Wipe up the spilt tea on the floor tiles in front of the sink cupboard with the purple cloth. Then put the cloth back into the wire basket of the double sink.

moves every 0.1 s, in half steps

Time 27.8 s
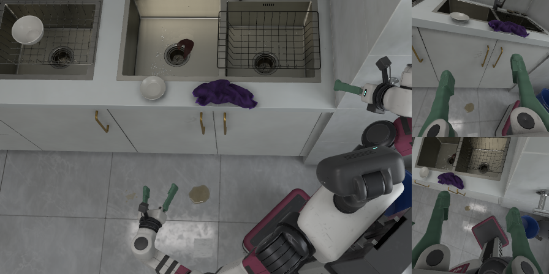C571 R587784375470579554593536499100e662751352 L443868326518530594590456497100e484848245

hold
L505500510499502502500
L513498522497504503500
L525496545492506506500
L539496571488508511500
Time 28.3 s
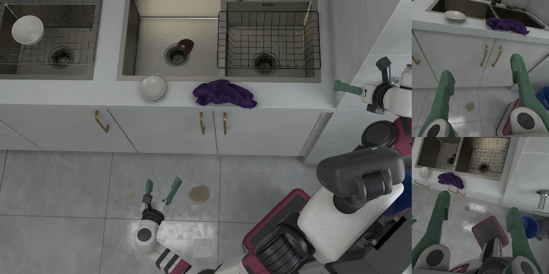C571 R587784375470579554593536499100e662751352 L447867334520535591591460495100e484849247

L550494586485510514500
L553494591485512514500
L553494591485512514500
L555492590484510515500
L556492591484510515500
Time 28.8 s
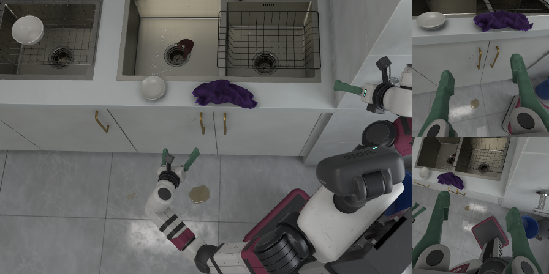C571 R587784375470579554593536499100e662751352 L461866359523550583596472491100e484852265

L556492591484510515500
L559492591483510517500
L559490591481510516500
L559488588483510514500
L560490586484508515500
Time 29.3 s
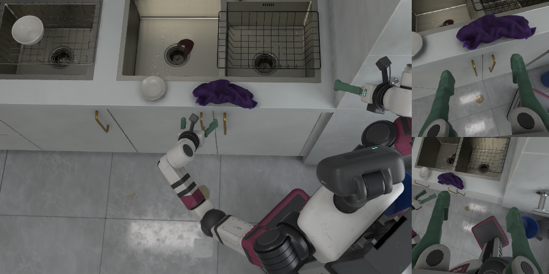C571 R587785376470579554593536499100e662751352 L477863385521566572598484485100e488850292

L560488586483508517500
L561488585483508517500
L561488582484508515500
L561486579486506517500
L550488562487504515500
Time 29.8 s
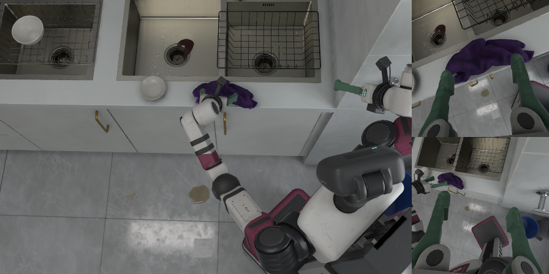C571 R587785376470579554593536499100e662751352 L494860408514579559598497480100e498837318

L534492540491502511500
L517496520496502505500
L506498505
hold
hold
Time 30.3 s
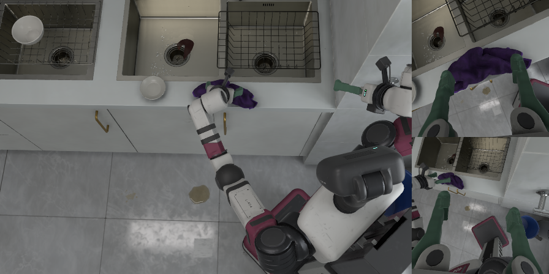C571 R587784375470579554593536499100e662751352 L498859412512581557598500479100e501831324

L500504500
L500518506500498500500
L499538510
L500558513500496500500
L501570517500494500500
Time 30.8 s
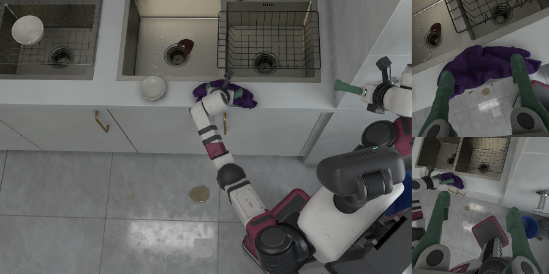C571 R587784375470579554593536499100e662751352 L498870414511582557598499481100e502831324

L503566515
L501552511
L501536508
L500524506
L500512503
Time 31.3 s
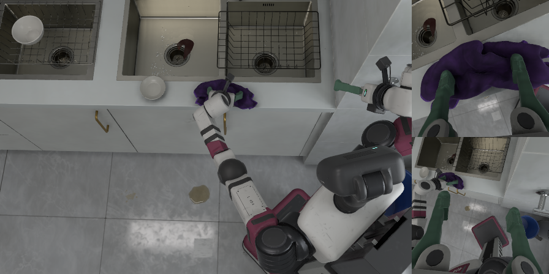C571 R587784376470579554593536499100e662751352 L498881417511582557598499482100e503827327

L500504500
hold
L500504500499500502490
L500504500499500502490
L500502500500500500490
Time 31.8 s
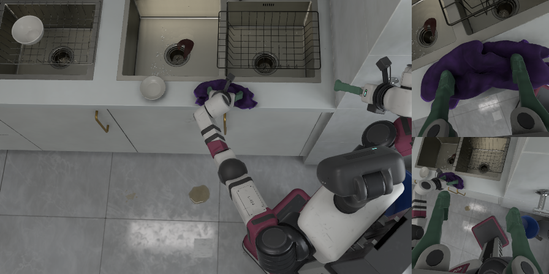C571 R587784375470579554593536499100e662751352 L498881417510582557598501482100e503827327

hold
hold
L500504500498500499490
L498504499498500499490
L500504497500500500490
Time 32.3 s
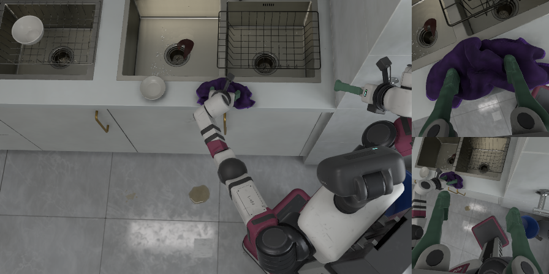C571 R587784375470579554593536499100e662751352 L498880417510582557598500482079e503827327

L500506497500500500490
L500506500498500499490
L500506500498500499490
L498506499499500502490
L498506499499500502490
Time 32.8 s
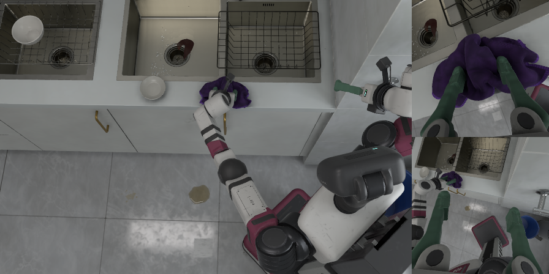C571 R587784375470579554593536499100e662751352 L498880417510581557598501482056e503827327

L501508498498500499490
L500506497498500499490
L498506499500500500490
L498508499500500500490
L498506499497500500490
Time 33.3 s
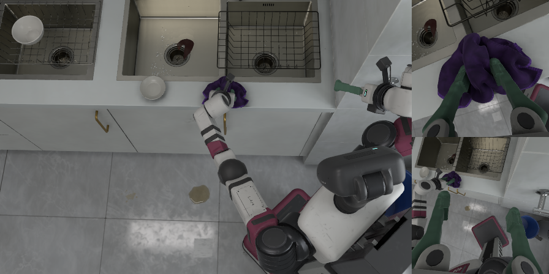C571 R587784375470579554593536499100e662751352 L498880417510581557598500482033e503827327

L498506499497500500490
L498506499500498500490
L498506499500498500490
L501506498500500500490
L500504500500500500492
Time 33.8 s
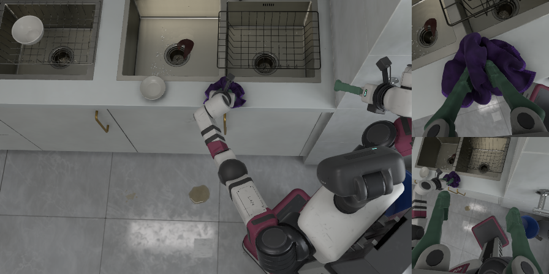C571 R587784375470579554593536499100e662751352 L498881417510581557599500483013e503828327

L498504499497500500493
L498504499497500500494
L498504499500500500494
hold
hold
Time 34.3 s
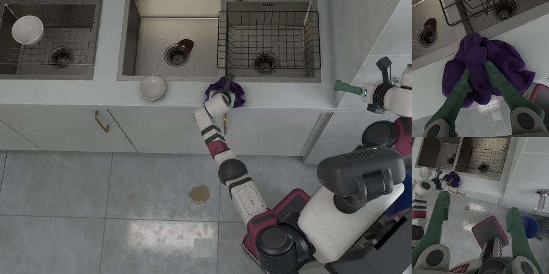C571 R587784375470579554593536499100e662751352 L498881417510581557598500483011e503827327

hold
hold
hold
hold
hold
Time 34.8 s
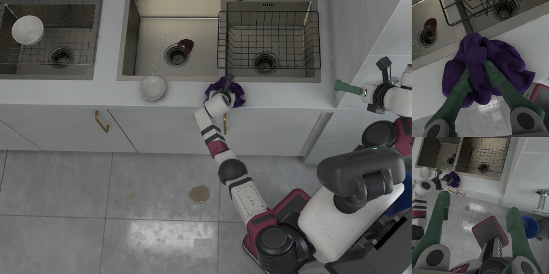C571 R587784375470579554593536499100e662751352 L498881417510581557598500483010e503828327

hold
hold
hold
L500494494
L499480489
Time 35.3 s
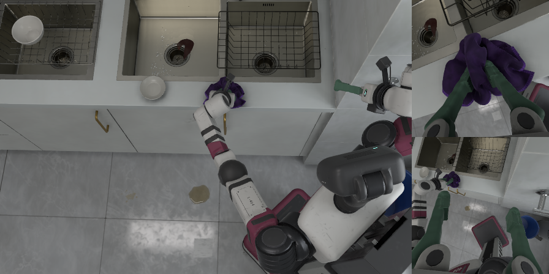C571 R587785376470579554593536499100e662751352 L498879417510582557599500483010e503829326

L499458480
L498438469
L491430458
L480432453498498499500
L461444448498496499500
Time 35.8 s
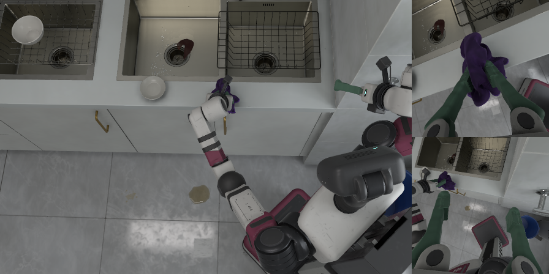C571 R587784375470579554593536499100e662751352 L495863406509581558599500484010e502837320

L442460442498492499500
L429478439500490497500
L423490436500490497500
L420502436498488499500
L419512441500488500500
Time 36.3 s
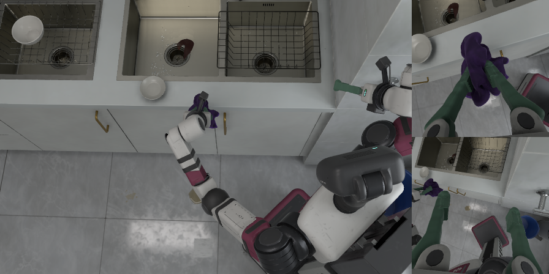C571 R587784376470579554593536499100e662751352 L477859391505581558600499492010e490841307

L421520445500486500500
L420528446500486500500
L421532448500486500500
L421532448500486500500
L420534449502484501500
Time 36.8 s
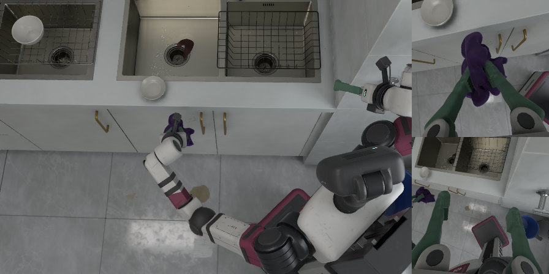C571 R587784376470579554593536499100e662751352 L452867374498581558600499505010e480842293

L421536450502484501500
L423536449502484501500
L423534449502484501500
L425532449500486503500
L431532451500486503500
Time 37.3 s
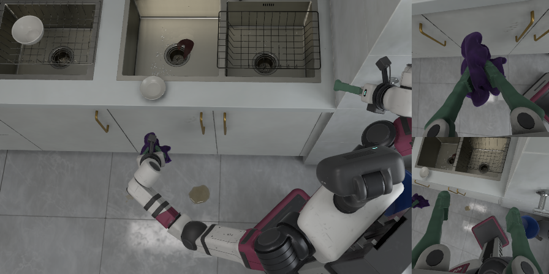C571 R587784376470579554593536499100e662751352 L433876361491581558599499517010e474840282

L449524464502488501500
L469514478500492500500
L485506490499494502500
hold
L500500500
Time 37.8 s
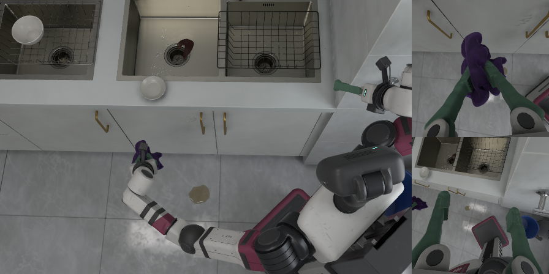C571 R587784376470579554593536499100e662751352 L425880355486580558597500523010e473839279

hold
hold
hold
hold
hold
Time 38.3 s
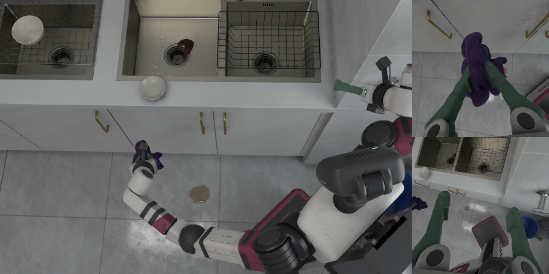C571 R587784376470579554593536499100e662751352 L425880355486580558597500523010e473839279

hold
hold
hold
R500504500 L500504500
R500512500e500512500 L500512500e500512500
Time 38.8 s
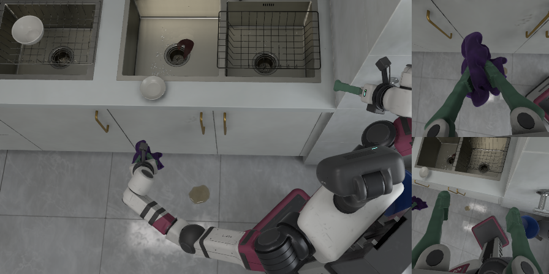C571 R587785375470579554593536499100e662751353 L425880356486580558597500523010e473839279

R500518500e500522497 L500520500e500522500
R500524500e500528497 L500524500e500528500
R500532500e500532500 L498530499e500532500
R500538500e500538503 L498538499e500538500
R500544500e500542503 L499544502e502540501
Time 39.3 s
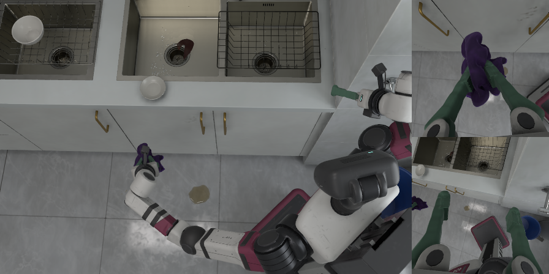C571 R587794376470579554593536499100e662759353 L425889355486580558597500523010e473847279

R500550500e500544506 L499550502e503544503
R500548500e500544506 L500548500e502544501
R500542500e500542503 L501544498e501542498
R501540498e500540500 L500540500e500540500
R501540498e500540500 L500538500e500540500
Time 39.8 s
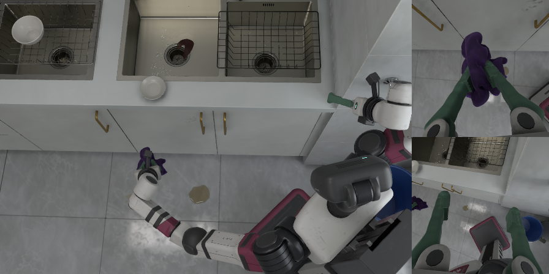C571 R587807375470579554593536499100e662771353 L425902356486580558597500523010e473859280

R500540500e500540500 L500538500e500540500
R500538500e500540500 L500538500e500540500
R500538500e500540500 L500540500e500540500
R500538500e500540500 L500538500e500540500
R500540500e500540500 L500540500e500540500
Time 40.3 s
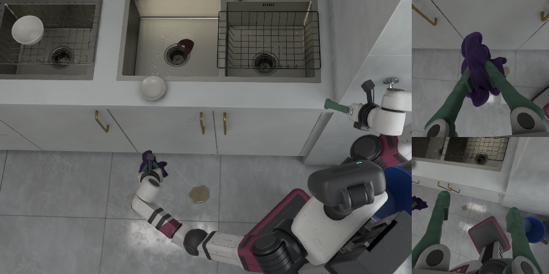C571 R587818376470579554593536499100e662782353 L425913356486580558597500523010e473870280

R500540500e500540500 L500540500e500540500
R500538500e500540500 L500538500e500540500
R500538500e500540500 L500536500e498540499
R501540498e500540500 L498540499e500540500
R501540498e500540500 L498540499e500540500
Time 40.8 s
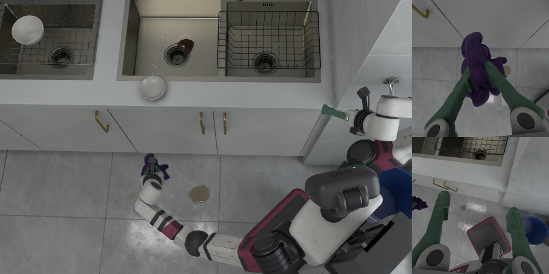C571 R587829375470579554593536499100e662793353 L425925355486580558597500523010e473881280

R500538500e500540500 L500538500e500540500
R500538500e500540500 L500538500e500540500
R500540500e500540500 L500540500e500540500
R500540500e500540500 L500540500e500540500
R500540500e500540500 L500540500e500540500
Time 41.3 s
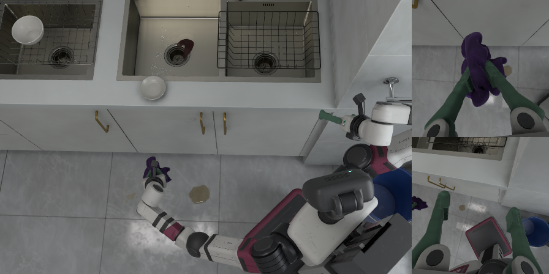C571 R587840375470579554593536499100e662805353 L425936355486580558597500523010e473892280

R500538500e500540500 L500538500e500540500
R500538500e500540500 L500538500e500540500
R500540500e500540500 L500540500e500540500
R500540500e500540500 L500540500e500540500
R500538500e500540500 L500538500e500540500
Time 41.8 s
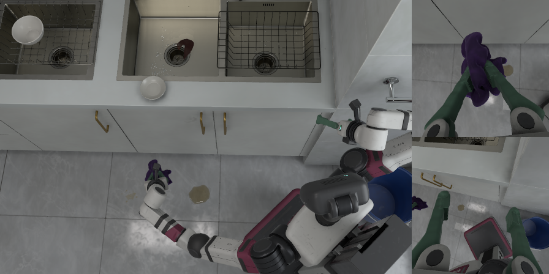C571 R587852376470579554593536499100e662816353 L425947356486580558597500523010e473903280

R500538500e500540500 L500538500e500540500
R501540498e500540500 L498538499e500540500
R500540500e500540500 L500540500e500540500
R500538500e500540500 L500538500e500540500
R500540500e500540500 L500540500e500540500
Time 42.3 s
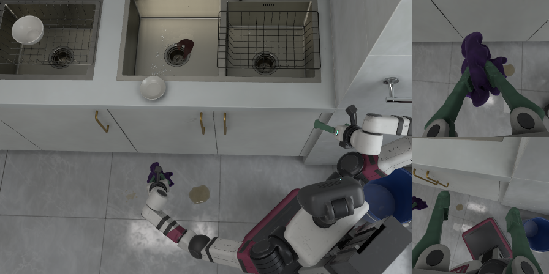C571 R587863376470579554593536499100e662827353 L425958356486580558597500523010e473914280

R500538500e500540500 L500538500e500540500
R500532500e501538496 L500532500e498538499
R500526500e499534492 L500524500e497534497
R501518498e500524494 L498518499e498524499
R501510498e500512500 L498510499e500512500
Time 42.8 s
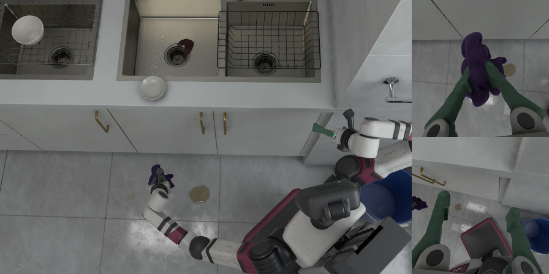C571 R587870375470579554593536499100e662836352 L425965355486580558597500523010e473924279

R500504500 L500504500
hold
hold
hold
hold
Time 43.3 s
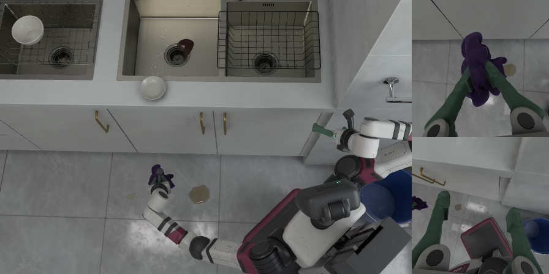C571 R587870376470579554593536499100e662837352 L425965355486580558597500523010e473924279

hold
hold
hold
R500506500 L499504502
R500512500e500514500 L499512502e500512500
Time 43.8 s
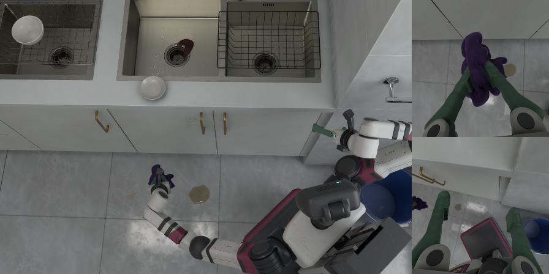C571 R587871375470579554593536499100e662837353 L425966356486580558597500523010e473924280

R500520500e500524497 L500520500e498524499
R500526500e500530497 L498526499e500530497
R500532500e500534500 L498532499e500534500
R500540500e500540500 L500540500e500540500
R500546500e500542503 L500546500e503544500
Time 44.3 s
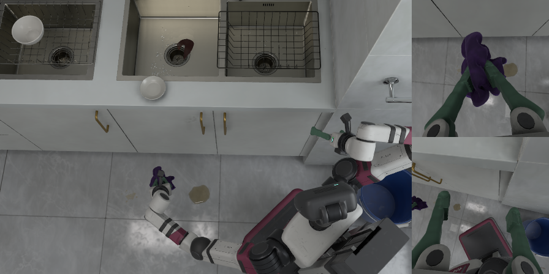C571 R587880376470579554593536499100e662845352 L425975356486580558597500523010e473933280

R500550500e502544507 L500550500e503544500
R500550500e501544508 L500550500e502544501
R500544500e500542503 L500544500e502542501
R500538500e500540500 L500538500e500540500
R501538498e500540500 L500538500e500540500
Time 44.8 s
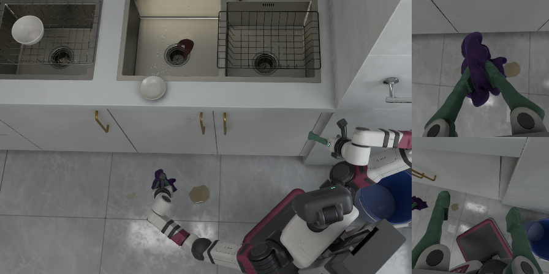C571 R587893376470579554593536499100e662857353 L425988356486580558597500523010e473945280

R501540498e500540500 L500540500e500540500
R500538500e500540500 L500538500e500540500
R500540500e500540500 L500540500e500540500
R500540500e500540500 L500540500e500540500
R500540500e500540500 L500540500e500540500
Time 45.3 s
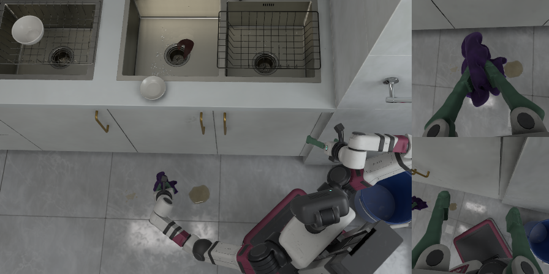C571 R587904375470579554593536499100e662868353 L425999356486580558597500523010e473956280

R500540500e500540500 L500540500e500540500
R500538500e500540500 L500538500e500540500
R500538500e500540500 L500538500e500540500
R500540500e500540500 L498540499e500540500
R500540500e500540500 L498540499e500540500
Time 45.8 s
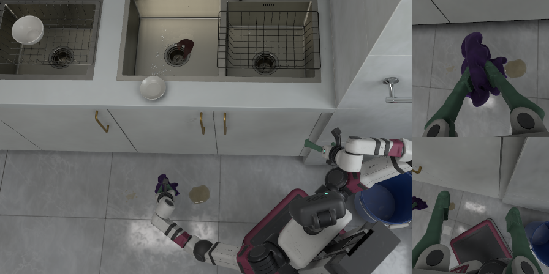C571 R587915376470579554593536499100e662880353 L425999355486580558597500523010e473967280

R500540500e500540500 L500538500e500540500
R500538500e500540500 L500536500e500540500
R500540500e500540500 L500540500e500540500
R500540500e500540500 L500540500e500540500
R500540500e500540500 L500540500e500540500
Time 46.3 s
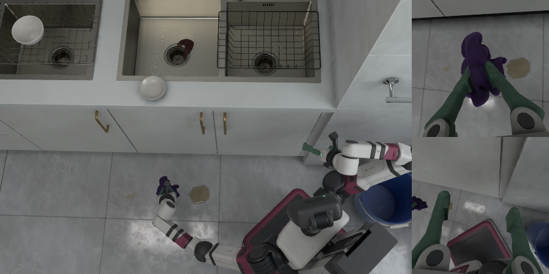C571 R587926376470579554593536499100e662891353 L425999356486580558597500523010e473978280

R500538500e500540500 L500538500e500540500
R500538500e500540500 L500540500e500540500
R501540498e500540500 L500540500e500540500
R501540498e500540500 L500540500e500540500
R500538500e500540500 L499536502e500538500
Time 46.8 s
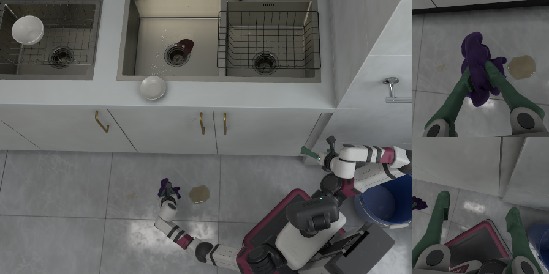C571 R587937375470579554593536499100e662902353 L425999355486580558597500523010e473989280

R500538500e500540500 L499538502e500540500
R500540500e500540500 L498542499e500540500
R500538500e500540500 L498540499e501540498
R500540500e500540500 L500538500e500540500
R500540500e500540500 L500538500e500540500
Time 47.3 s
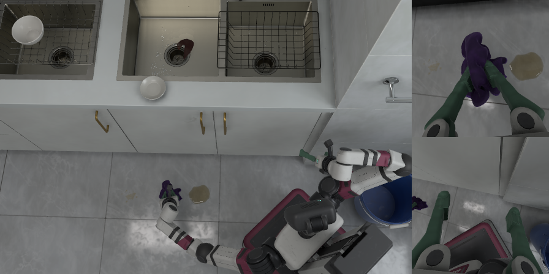C571 R587949375470579554593536499100e662913353 L425999356486580558597500523010e473999280

R500536500e498538499 L500538500e500540500
R500532500e500538494 L500532500e498538499
R500524500e499534492 L500524500e497534497
R500516500e500522494 L500516500e498522499
R500510500e500510500 Le500510500
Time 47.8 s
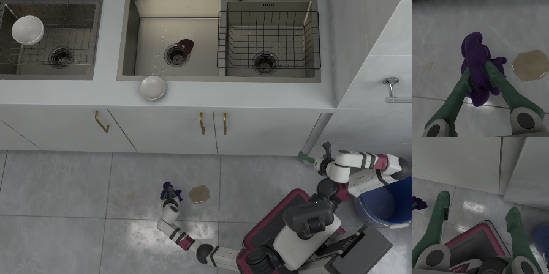C571 R587955376470579554593536499100e662922352 L425999356486580558597500523010e473999279

R500504500
L498502499
hold
L500502500
hold
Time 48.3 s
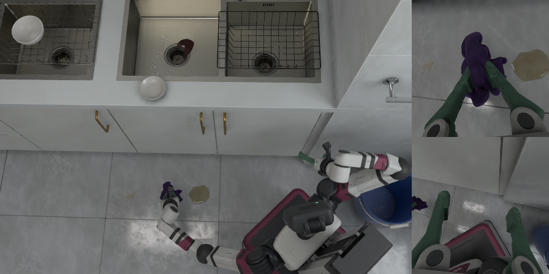C571 R587956376470579554593536499100e662922352 L425999355486580558597500523010e473999279

L506508502
L516520503500500500500
L531538503500502500500
L547556507500504500500
L553564509500506500500
